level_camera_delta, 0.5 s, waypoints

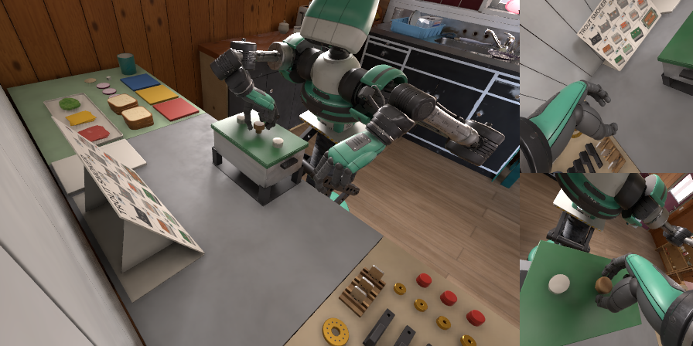R 29 441 743, 0 100 0, 95 0 30, 41, tips 15 19 124, 24 75 126, 6 75 125, -10 40 66, -21 39 60. L 196 408 455, 0 100 0, 94 0 33, 45, tips 15 -17 124, 24 -77 125, 6 -76 126, -10 -40 66, -21 -39 60. Base. Camera 638, 5 65 76, 100 -7 0

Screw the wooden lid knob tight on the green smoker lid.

R499498500501485501500t500499500r500500499l500500500 L500500500500500500499t500500500i500499500m500500500r500500500l500500500 B500500500
